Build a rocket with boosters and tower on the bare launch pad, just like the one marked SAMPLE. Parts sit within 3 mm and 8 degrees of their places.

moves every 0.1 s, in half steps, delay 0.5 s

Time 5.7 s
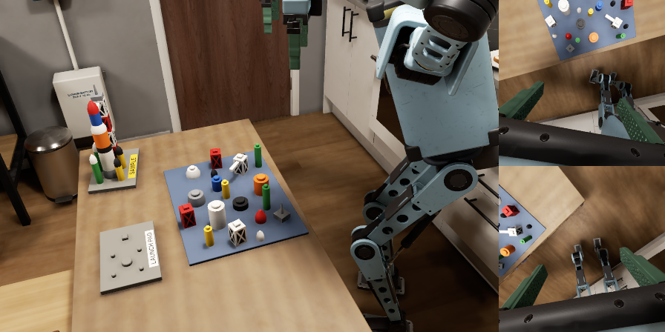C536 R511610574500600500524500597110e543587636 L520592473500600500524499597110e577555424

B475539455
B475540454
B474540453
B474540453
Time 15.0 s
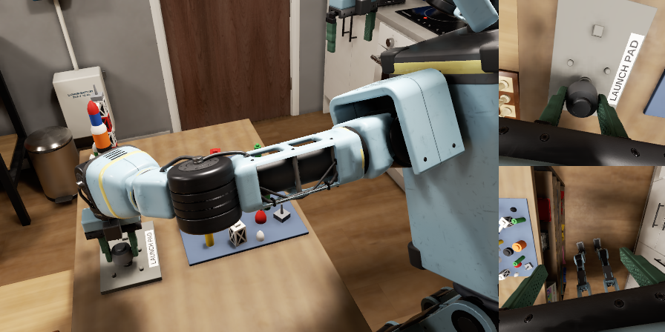C536 R557610529500600499585500553110e623587551 L420681425500600500596500528045e478603379

L500512510
L499508506
hold
hold
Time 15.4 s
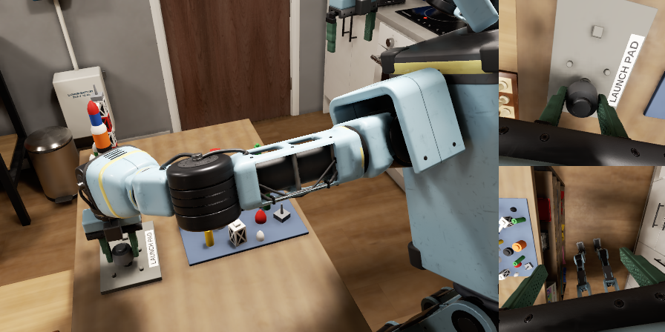C536 R557610528500600500585500553110e623587551 L420682426500600500596500528045e477601380

L500502500
L502508499
L500510500
L500510500
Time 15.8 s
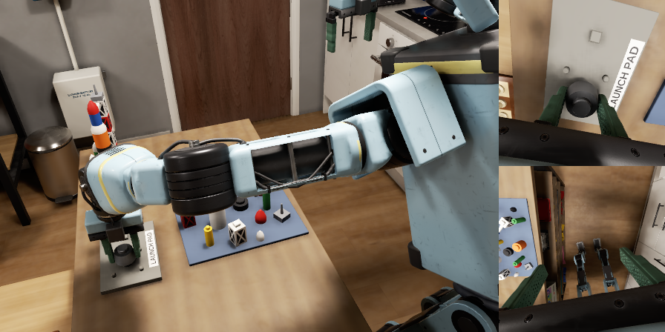C536 R557610528500600500585500553110e623587551 L420684427500600500596500528045e476599383

L500508500
L500508500
L500508500
L500508500
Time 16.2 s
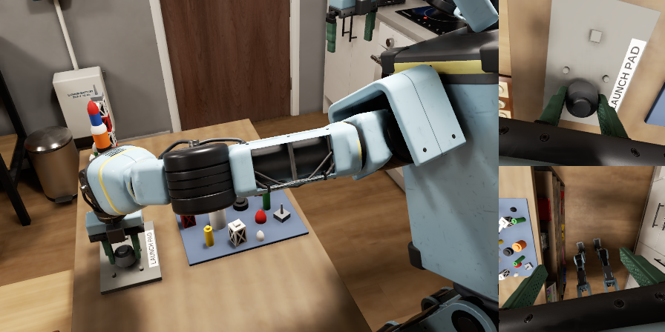C536 R557610528500600500585500553110e623587551 L421686427500600500596500528045e476599383

L500504500
hold
hold
L500502500500500500511
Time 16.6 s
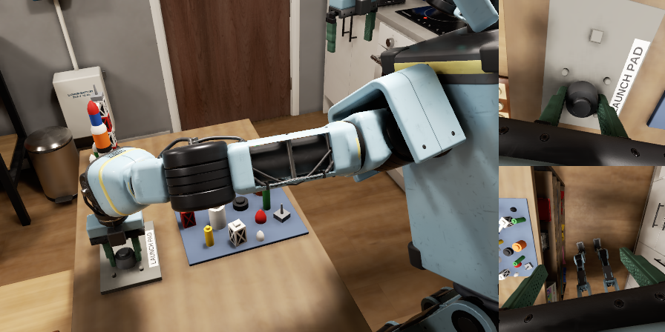C536 R557610528500600500585500553110e623587551 L421688427500600500596500528045e476599385

hold
hold
hold
hold
hold
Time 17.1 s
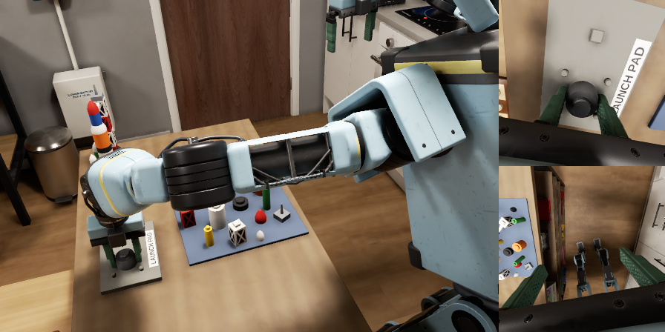C536 R557610528500600500585500553110e623587551 L420688427500600500596500528045e475599385

L500480500
L503456500
L514438504e518538452
L532430510
L558444517500500497500
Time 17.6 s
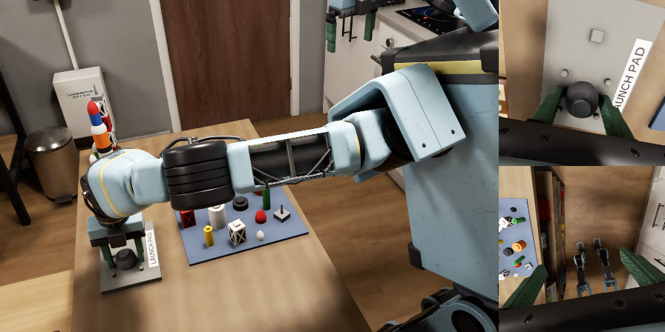C536 R557610528500600499585500553110e623587551 L420688427500600500596500528056e475599385

L580462525500500497479e526582469
L591478526500498500500e525560474
L595486528
L597494527
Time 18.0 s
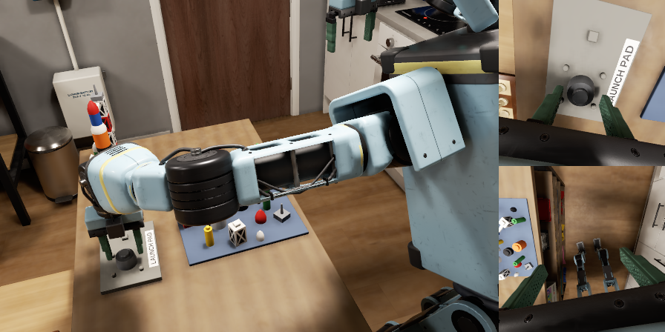C536 R557610528500600499585500553110e623587551 L423678428500600500596500527056e479608375

L597498527
L588500526
L577498522
L562500516
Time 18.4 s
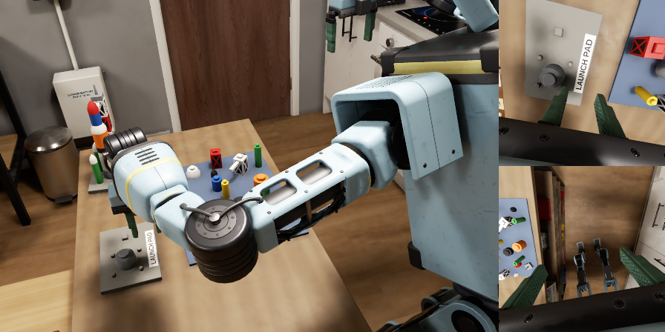C536 R557610529500600499585500553110e623587551 L440670433499600501596500528035e485624369

L543500512
L521500506
hold
hold
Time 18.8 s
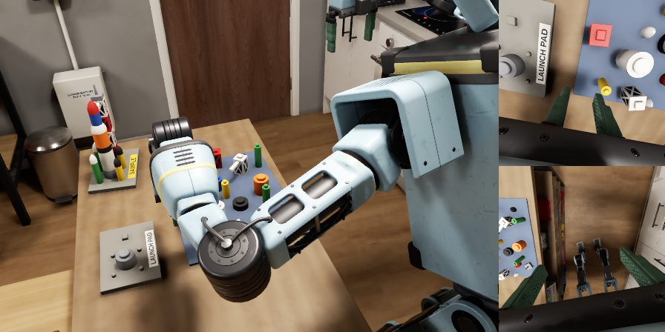C536 R557610528500600499585500553110e623587551 L459669438499600500596501528035e488629368

hold
L496520498
L492540496
L495552497
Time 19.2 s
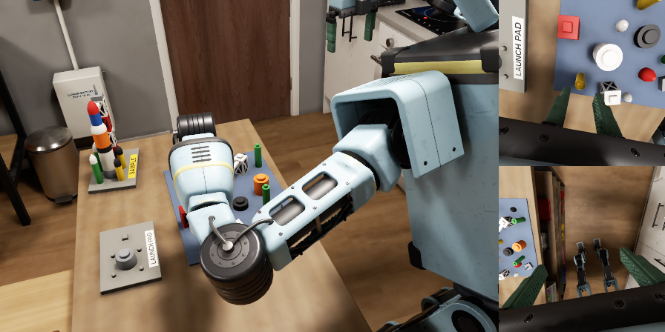C536 R557610528500600500585500553110e623587551 L467668440499600500596501528035e488629368

L499552498
L499546498
L499534498
L500524500
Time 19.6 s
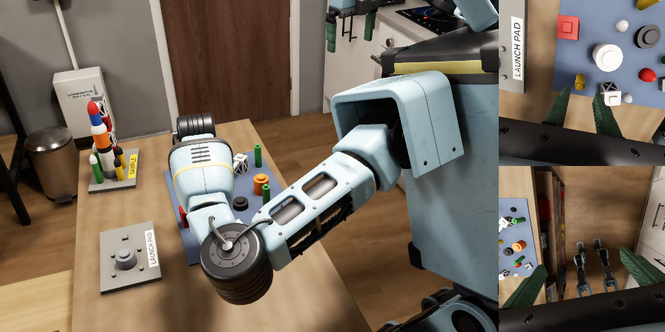C536 R557610528500600500585500553110e623587551 L466672440500600500596500528035e488630367

L500518500
hold
L500502500
hold
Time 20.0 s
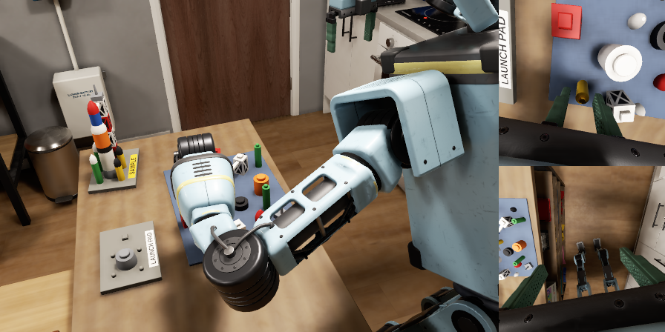C536 R557610528500600500585500553110e623587551 L466682440500600500596500528035e490632367

hold
L500500500500500500465
hold
hold
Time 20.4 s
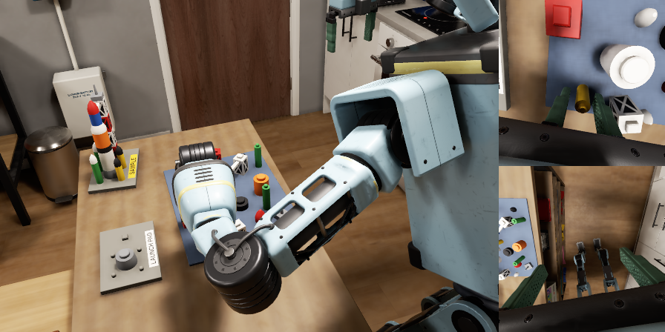C536 R557610528500600500585500553110e623587551 L466685440500600500596500528035e490633366

hold
hold
hold
L499490498
L496470498
